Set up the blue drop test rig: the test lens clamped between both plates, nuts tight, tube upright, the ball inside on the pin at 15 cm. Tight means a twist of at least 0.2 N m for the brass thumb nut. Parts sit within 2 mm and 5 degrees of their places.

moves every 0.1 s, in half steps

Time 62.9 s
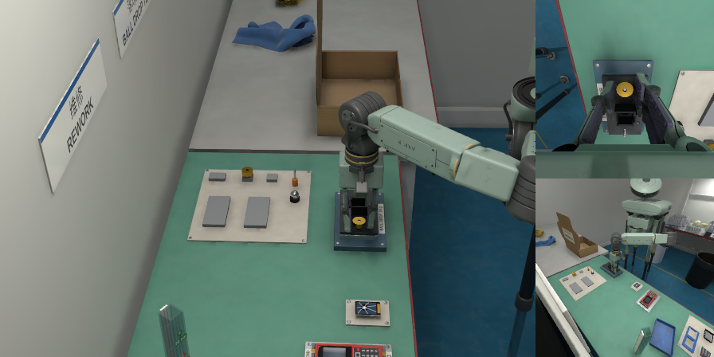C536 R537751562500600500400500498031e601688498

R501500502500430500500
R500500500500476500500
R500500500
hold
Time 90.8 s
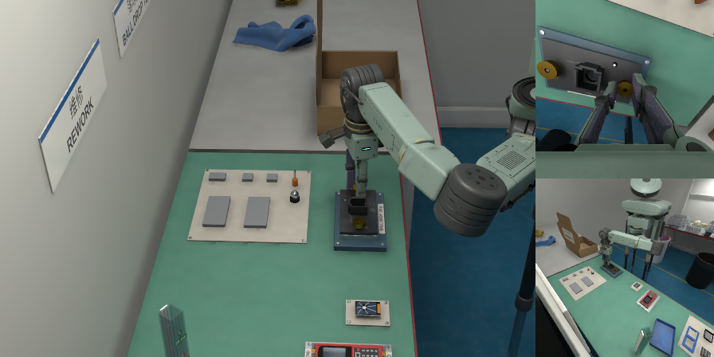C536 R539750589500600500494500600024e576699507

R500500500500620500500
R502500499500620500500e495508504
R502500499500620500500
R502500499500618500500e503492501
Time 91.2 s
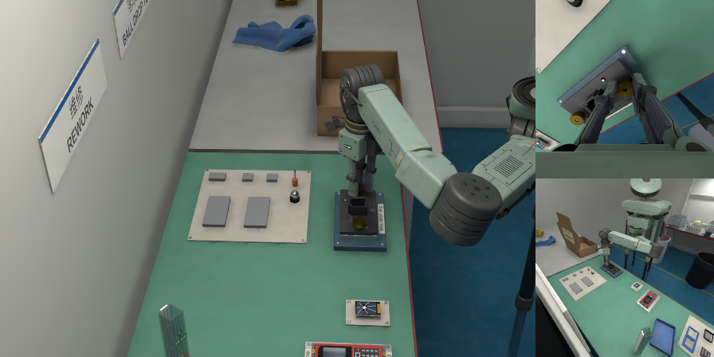C536 R539750589500600500574500567024e574704507

R502500499500622500500
R502500499498622501500e500500500
R502500499498624501500e501494502
R502500499498618501500e498502501
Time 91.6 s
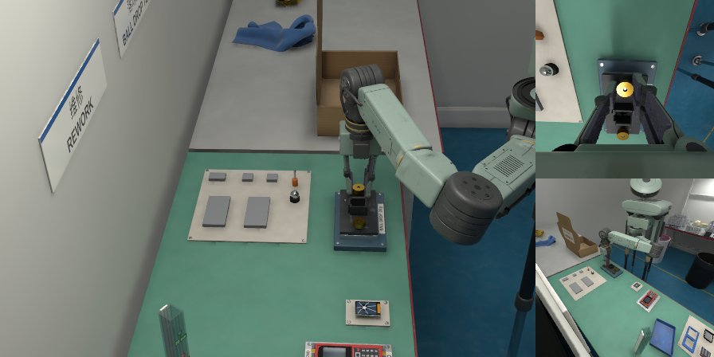C536 R539750589500600500599500483024e574703507

R502500499498622501500e502494499
R502500499499622498500
R502500499499618498500e502494499
R501500497500622500500e503494501
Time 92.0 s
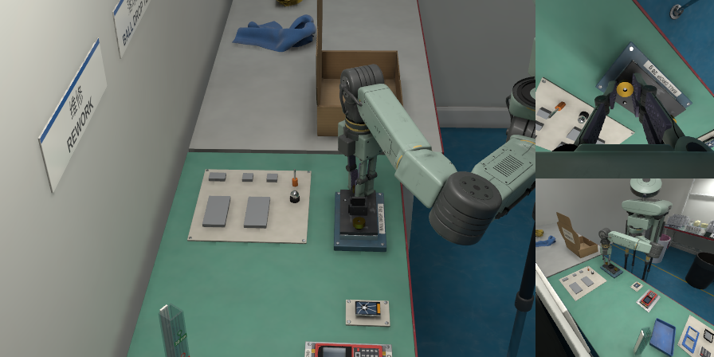C536 R539750590500600500549500413024e574703507

R501500497500622500500e503494501
R501500497498620501500e499498503
R501500497498618501500
R501500497500618500500e502500499
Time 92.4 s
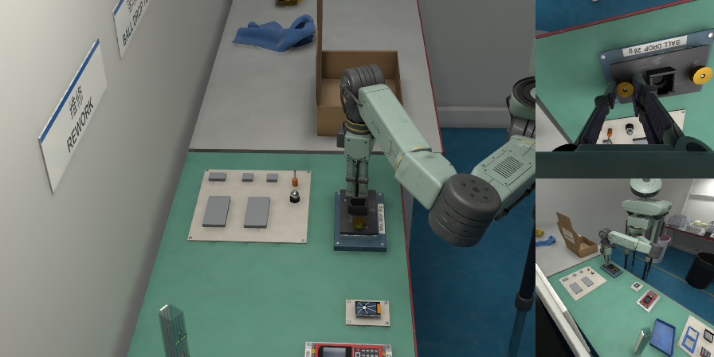C536 R539750590500600500462500408023e574704507

R501500497500612500510e503494501
R499500498500572500507
R499500498500526500500
hold
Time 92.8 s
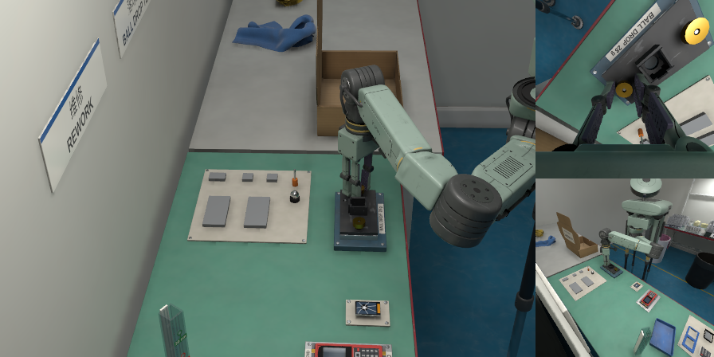C536 R539751589500600500426500432031e574704507

R501500502500492500500
R501500502500450500500
R500500500500404500500
R499500498500384500500
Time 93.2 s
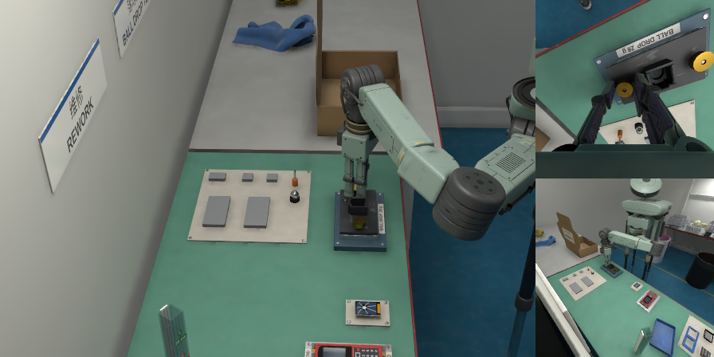C536 R539751589500600500466500406031e575701507

R500500500500380500500
R500500500500380500500e516448506
R500500500500378500500
R500500500502378499500
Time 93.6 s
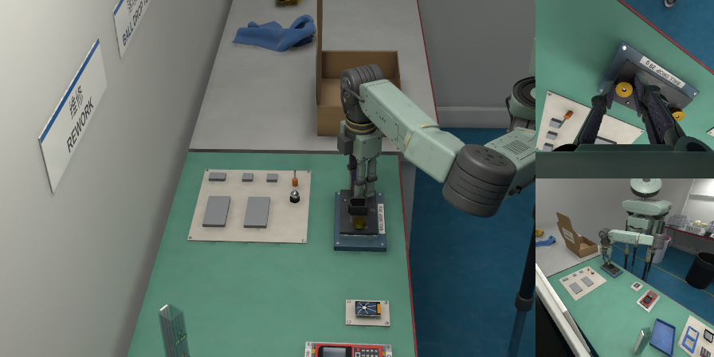C536 R539751589500600499552500415031e578690508

R500498500502380499500e507486501
R500500500500380500500e499506498
R500500500500378500500e497508499
R500500500500382500500e498502501
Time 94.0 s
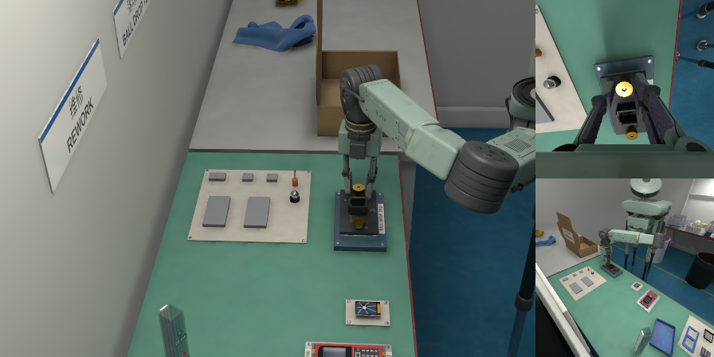C536 R539750589500600500599500488031e579688508

R500500500500380500500e500498500
R500500500500380500500e502498499
R500500500500380500500e502498499
R500500500500382500500e497508499
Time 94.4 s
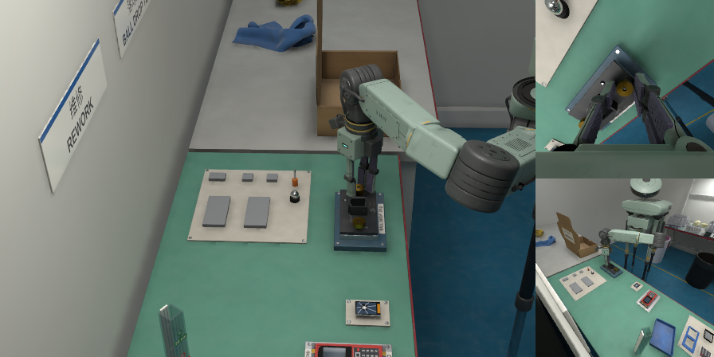C536 R539750589500600500571500570031e579688508

R500500500500380500500e500500500
R500500500500382500500e498504501
R500500500498382501500e501494502
R500500500500380500500e499500503
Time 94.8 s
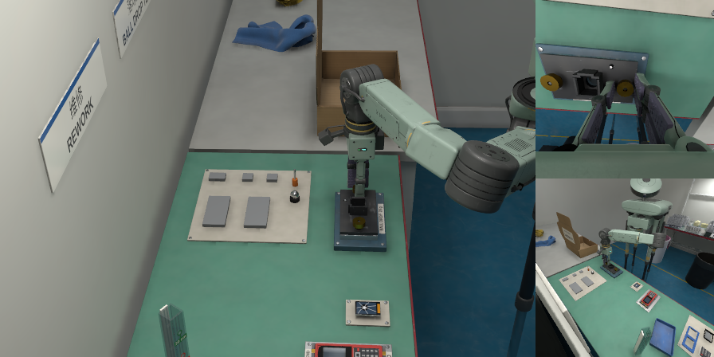C536 R539751589500600500490500600031e579688508

R500500500500380500500e503494501
R500500500500378500500e498502501
R500500500500382500500e500498500
R500500500500378500500e497508499
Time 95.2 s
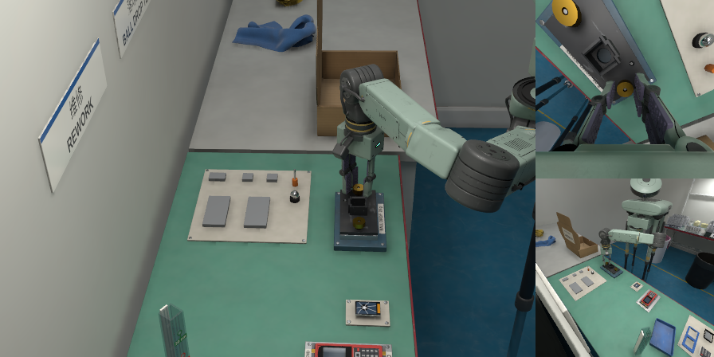C536 R539750589500600500416500554031e579688508

R500500500500386500489e501498502
R500500500500428500500
R500500500
hold
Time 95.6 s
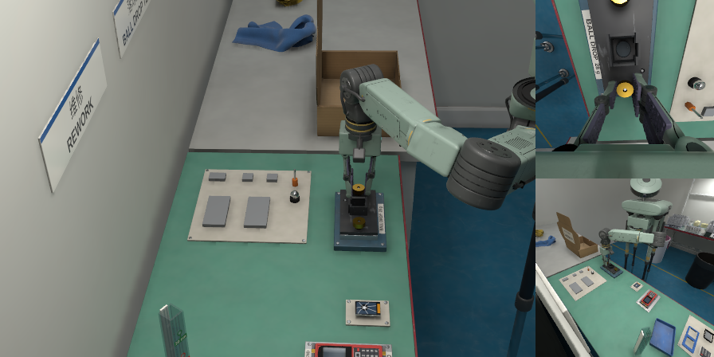C536 R539751589500600500401500514024e580687508

R500500500500500500500
hold
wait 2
R500500500500550500500
R500500500500600500500
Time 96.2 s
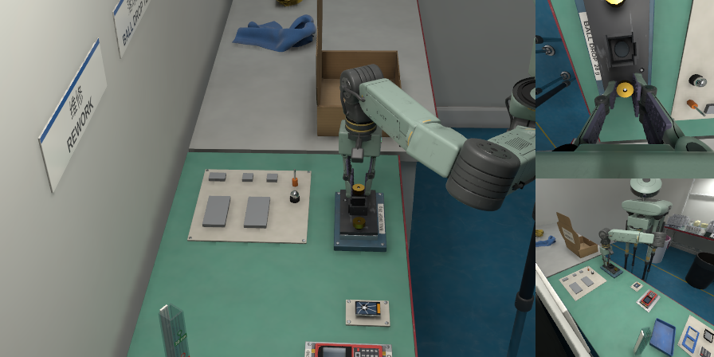C536 R539751589500600500404500528024e579688508

R500500500500618500500e481552493
R501500502500620500500
R501500502500622500500
R503500501500620500500
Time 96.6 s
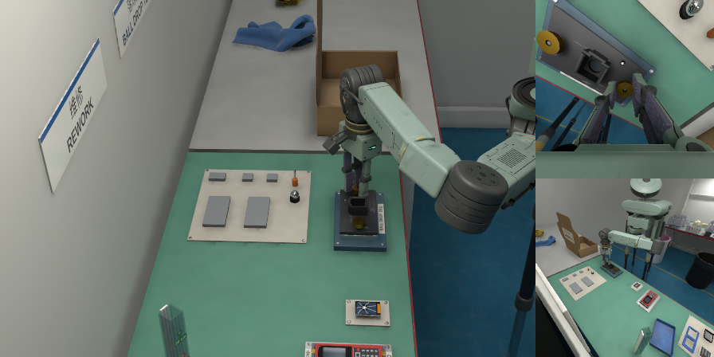C536 R539751589500600500461500592024e576698507

R502500499500622500500
R502500499499622498500e496512500
R502500499499620498500
R502500499499620498500e500498500
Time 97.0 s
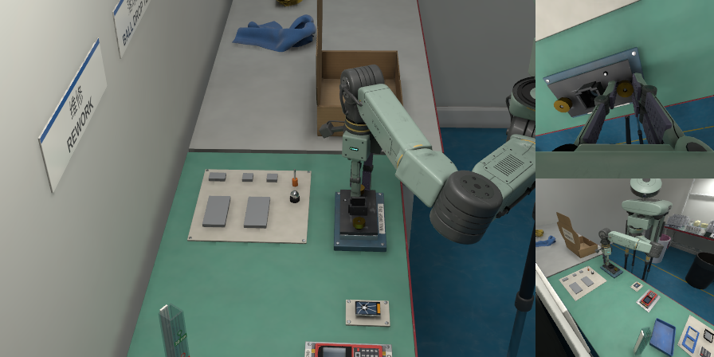C536 R539751589500600500547500588024e574703507

R502500499500622500500e501496502
R502500499500620500500e499500503
R502500499500622500500e503492501
R502500499498622501500
